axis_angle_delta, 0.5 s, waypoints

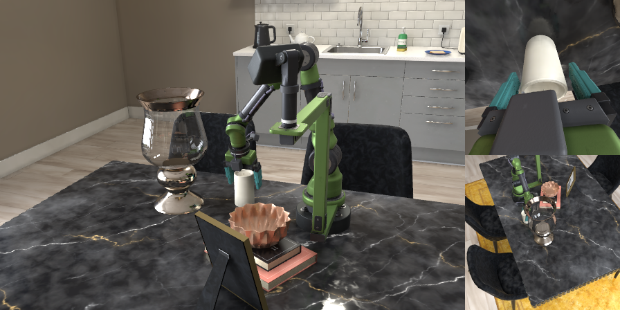R 280 -46 861, -2 -25 -97, 100 -9 0, 94. Camera -237 1309 1502, 36 -87 -35, -93 -37 -3

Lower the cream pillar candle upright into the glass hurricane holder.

position: 0.0 0.0 0.1; rotation: 0.06 0.36 -0.93 0.1; gripper: 5.6
